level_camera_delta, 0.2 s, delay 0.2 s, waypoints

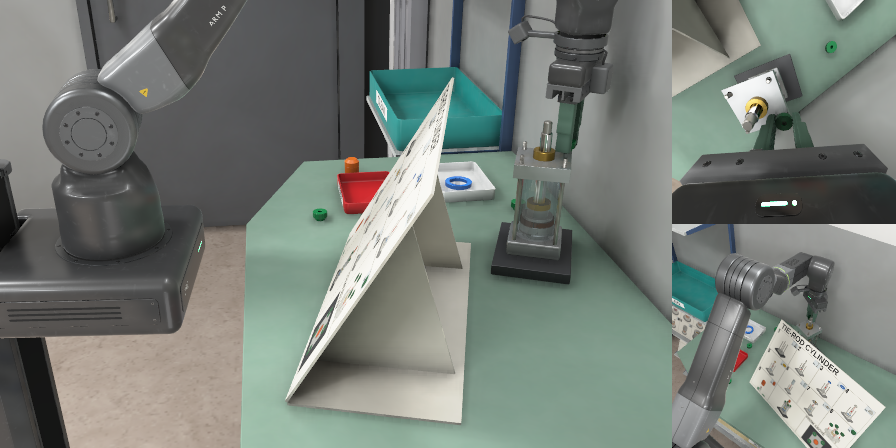R 326 352 989, 0 100 1, 53 0 85, 23. Base. Camera 531, -1 44 90, 100 2 0

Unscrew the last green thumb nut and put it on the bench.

R500500499500394500477 B500500500
